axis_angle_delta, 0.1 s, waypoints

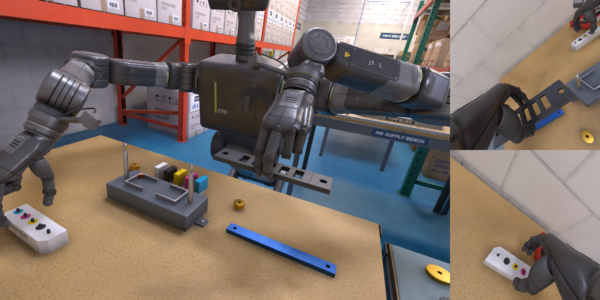R 689 -139 858, 1 -1 -100, 100 -6 1, 57, tips 15 11 124, 24 83 126, 6 83 125, -10 41 66, -21 39 60. L 461 236 968, 1 0 -100, -100 1 -1, 44, tips 15 -18 124, 24 -77 125, 7 -77 125, -10 -43 56, -22 -41 51. Base. Camera 884 333 1161, -84 -38 -38, -44 89 9

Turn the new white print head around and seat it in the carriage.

right position: -0.4 0.4 -0.2; rotation: 0.43 0.90 -0.07 0.5; gripper: 5.7; thumb: 0.0 -0.1 0.0; index: 0.0 0.1 0.0; middle: 0.0 0.0 0.0; ring: 0.0 0.0 -0.1; little: 0.1 0.0 -0.1
left position: 0.0 -0.1 0.1; rotation: 0.13 -0.98 -0.14 0.7; gripper: 3.0; thumb: 0.3 -3.4 -1.0; index: -0.1 1.9 -0.4; middle: -0.1 1.7 -0.5; ring: 0.1 0.1 0.0; little: 0.0 0.0 0.0
base: 0.0 0.0 0.0
